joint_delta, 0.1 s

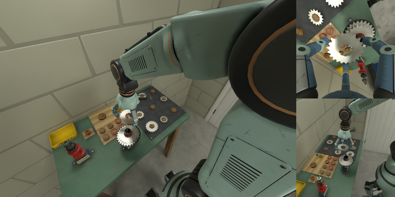R joints -6 -5 119 3 54 -113, 356 53 204, 6 6 -100, -47 88 3, 85, tips 0 -50 147, 44 26 147, -44 26 147. Torso joints 262. Base. Camera 39 164 645, 57 -40 -71, -58 -82 0

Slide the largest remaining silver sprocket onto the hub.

R449480555495463562485t500505500i495496500m505497500
